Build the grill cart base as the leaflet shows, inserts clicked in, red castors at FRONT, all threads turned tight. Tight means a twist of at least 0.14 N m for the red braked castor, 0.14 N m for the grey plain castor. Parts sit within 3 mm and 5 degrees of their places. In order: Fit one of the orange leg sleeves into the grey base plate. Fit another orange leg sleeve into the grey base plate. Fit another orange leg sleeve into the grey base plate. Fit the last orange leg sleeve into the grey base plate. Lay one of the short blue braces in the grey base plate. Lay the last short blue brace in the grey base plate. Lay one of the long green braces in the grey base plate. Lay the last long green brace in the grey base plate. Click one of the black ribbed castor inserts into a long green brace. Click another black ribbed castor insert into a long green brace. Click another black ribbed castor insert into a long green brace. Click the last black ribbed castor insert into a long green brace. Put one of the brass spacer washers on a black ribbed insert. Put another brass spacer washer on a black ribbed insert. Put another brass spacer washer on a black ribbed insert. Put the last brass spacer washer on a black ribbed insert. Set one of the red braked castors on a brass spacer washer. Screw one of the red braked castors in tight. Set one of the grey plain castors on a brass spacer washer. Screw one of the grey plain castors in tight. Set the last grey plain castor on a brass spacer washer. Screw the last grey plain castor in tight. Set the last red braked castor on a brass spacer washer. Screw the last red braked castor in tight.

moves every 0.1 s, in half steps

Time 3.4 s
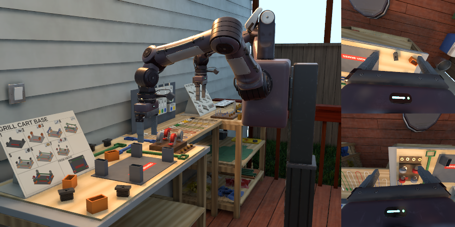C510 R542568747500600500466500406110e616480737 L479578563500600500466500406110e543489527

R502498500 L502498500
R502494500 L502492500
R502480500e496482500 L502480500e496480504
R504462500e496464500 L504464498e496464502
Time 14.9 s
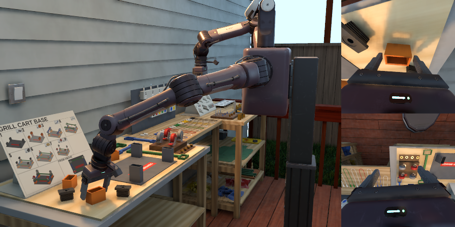C510 R542555747500600500466500406110e616467737 L428632564474594524433500426087e513532539

hold
hold
hold
hold
hold
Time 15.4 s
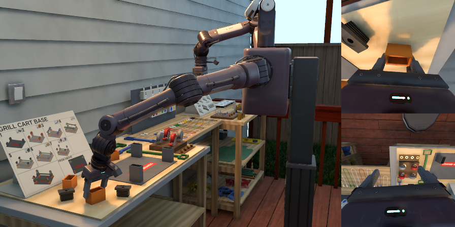C510 R542555747500600500466500406110e616467737 L427632564475594524432500426062e513532540

L504474500
L508446505500504500500
L517428521500516500500
L528424534500528500500
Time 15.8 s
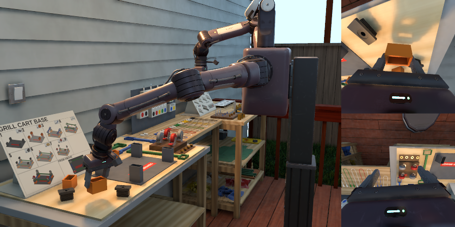C510 R542555747500600500466500406110e616467737 L430620567476594526426500432062e515527536

L531424540500534500500
L533428542500536500500e500462494
L533430544500536500500
L533430544500536500500
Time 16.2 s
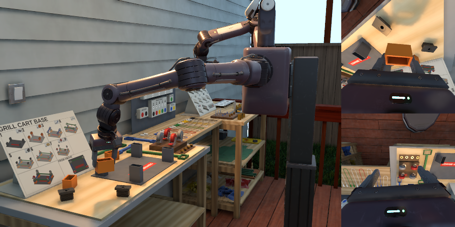C510 R542555747500600500466500406110e616467737 L437605577484594531411499455062e517519533

L535432542500534500500
L535436542500534498500
L535448544500536498500
L535462546500536500500
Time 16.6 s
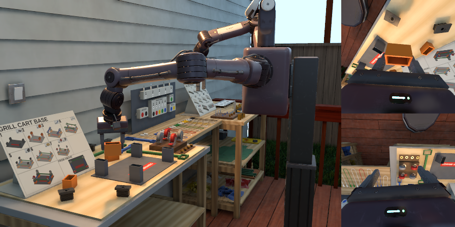C510 R542555747500600500466500406110e616467737 L443593585492594534403500477062e517513533

L537480547500536500500
L539498549500536500500
L541518551500534500500e484494525
L541532551500534500500
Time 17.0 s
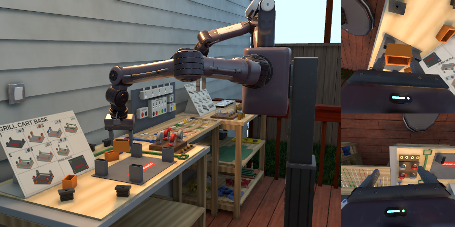C510 R542555747500600500466500406110e616467737 L451593596501594534400500505062e515511536

L541542551500536500500
L543550551500536500500
L541552549500534500500
L539550545500532500500
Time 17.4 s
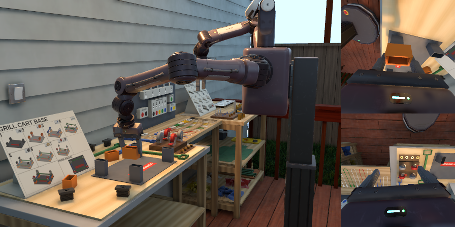C510 R542555747500600500466500406110e616467737 L461605609512594532406500535062e511514543

L528540534502522500500
L517526519500512500500
L511516509500506500500
L506508504500504502500
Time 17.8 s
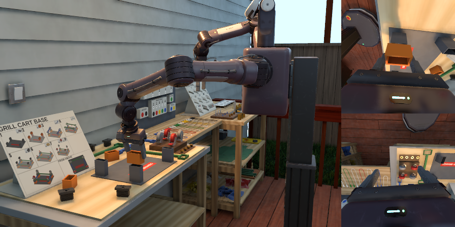C510 R542555747500600500466500406110e616467737 L464611613515594531410500543062e508517547

L504502500
hold
hold
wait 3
L500498496
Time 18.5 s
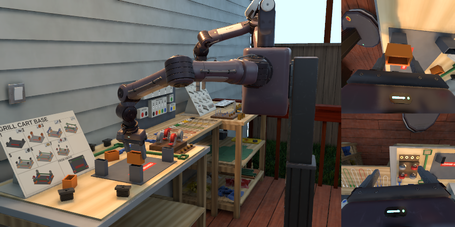C510 R542555747500600500466500406110e616467737 L464611613515594531410500544062e508517547

hold
L502498498
hold
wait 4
L504502500500500498500
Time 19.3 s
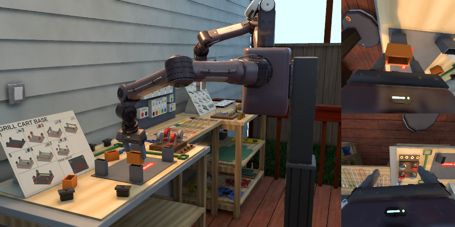C510 R542555747500600500466500406110e616467737 L464611613515594531410500544062e508517547

L504504502
L504508502
L502510500
L502514498
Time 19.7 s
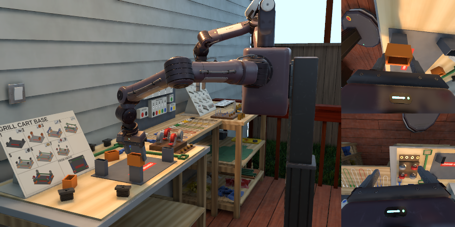C510 R542555747500600500466500406110e616467737 L464613613516594531410501544062e508518548

L502520498
L502534500
L502544500
L502550500
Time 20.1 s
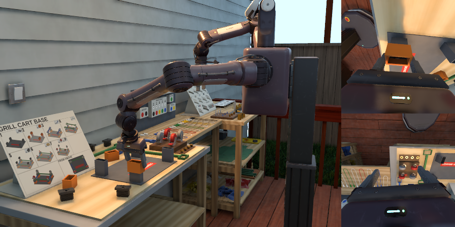C510 R542555747500600500466500406110e616467737 L464622613516594531410501544062e507521550

L502552500
L502540500e491516521
L502526498500500500515
L502512498
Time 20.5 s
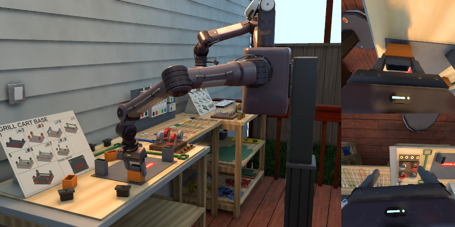C510 R542555747500600500466500406110e616467737 L464630613516594531410501544062e506525553

L502506500
hold
hold
hold
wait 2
